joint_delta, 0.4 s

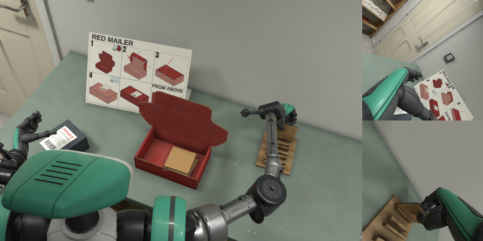R joints 73 62 -62 61 45 -59 13, 609 -610 91, -11 -41 -91, 96 -27 0, 3, tips 15 36 124, 21 54 126, 4 54 125, -13 53 122, -28 50 110. L joints -16 19 18 144 35 -37 91, 467 240 222, 69 -72 -1, -72 -68 14, 96, tips 15 12 123, 21 -106 124, 4 -106 125, -13 -107 122, -28 -104 102. Torso joints 237. Base. Camera -342 -224 1280, 63 0 -78, 4 -100 3

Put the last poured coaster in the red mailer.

R509506504513501482496497t502522492i499489496m501494497r501496498l500500500 L499500501500501501500500 B500500500
